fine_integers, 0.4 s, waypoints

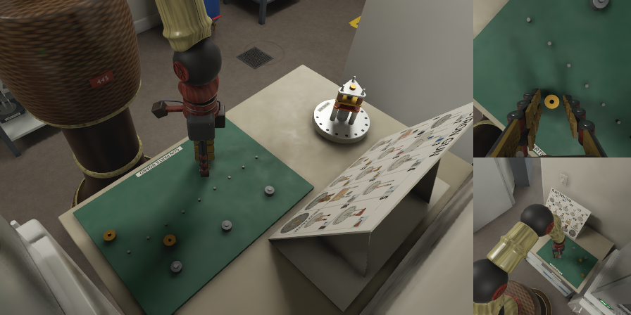R 535 57 36, 0 0 -100, 77 -64 0, 37. Base. Camera 935 -236 666, -45 44 -78, 68 73 2
53467,5660,3635,28418,13361,-86,3650,0,0,0

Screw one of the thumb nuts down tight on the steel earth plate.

53489,5671,3615,28417,13367,-86,0,22,-1,0
